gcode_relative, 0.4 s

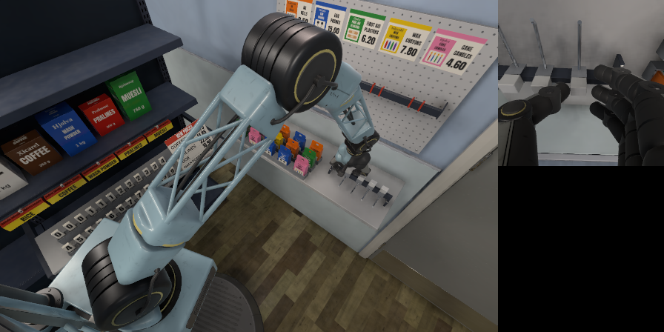R 734 -446 63, 32 -13 -94, 37 93 0, 30, tips 0 -28 176, 30 25 178, 0 25 178, -30 26 178. Base. Camera 44 -285 835, 57 24 -78, 35 -94 -4

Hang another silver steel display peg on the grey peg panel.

G91 G1 X0.9 Y1.2 Z-1.8 A0.0 B0.0 C0.0 S23.1
M100 (thumb) 0.0 4.8 -0.1
M100 (index) 0.0 -4.3 -0.1
M100 (middle) 0.0 -3.6 0.1
M100 (ring) 0.0 -4.8 -0.1
